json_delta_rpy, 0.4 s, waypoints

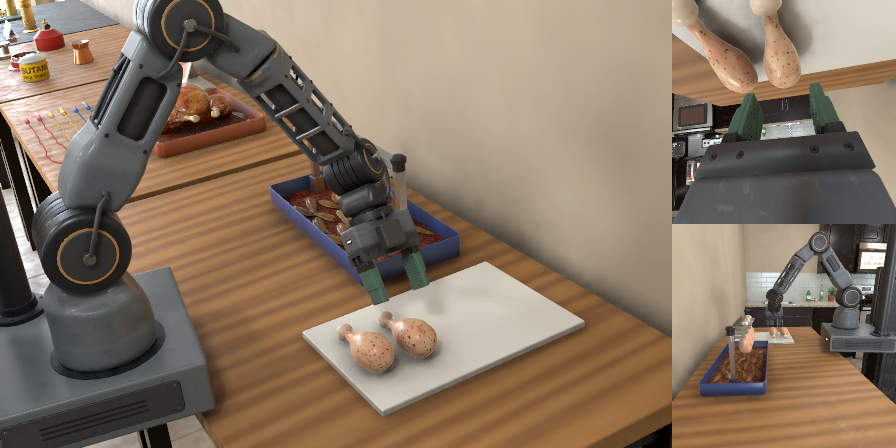R 474 -65 106, 10 -55 -83, 99 17 0, 58. Base. Camera 91 -1060 734, 26 86 -44, 94 -33 -10

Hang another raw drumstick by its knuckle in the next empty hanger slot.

{"arm": {"position": {"x": 5.9, "y": -36.6, "z": -56.9}, "rotation": {"roll": 0.0, "pitch": 0.0, "yaw": -0.5}}, "base": {"forward": 0.2, "left": 0.0, "turn_left": 0.0}}
